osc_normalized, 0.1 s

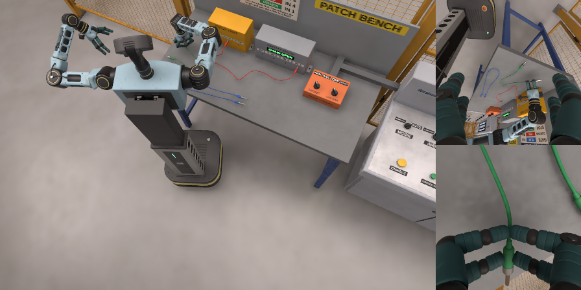R 529 -43 939, 1 1 -100, -39 92 1, 0, tips 19 -6 110, 19 8 110, -19 12 108, -19 -12 108. L 364 332 1203, 2 -52 -85, 100 4 0, 112, tips 19 66 131, 19 -66 131, -19 -66 131, -19 66 131. Base. Camera -737 -539 2659, 32 13 -94, 6 -99 -12

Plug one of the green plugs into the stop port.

[0.000, 0.000, 0.000, 0.000, 0.000, 0.000, 1.00, 0.000, 0.000, 0.000, 0.000, 0.000, 0.000, 0.000, 0.000, 0.000, 0.000, 0.000, 0.000, 0.000, 0.000, 0.000, 0.000, 0.000, 0.000, -1.00, 0.000, 0.000, 0.000, 0.000, 0.000, 0.000, 0.000, 0.000, 0.000, 0.000, 0.000, 0.000, 0.000, 0.000, 0.000]
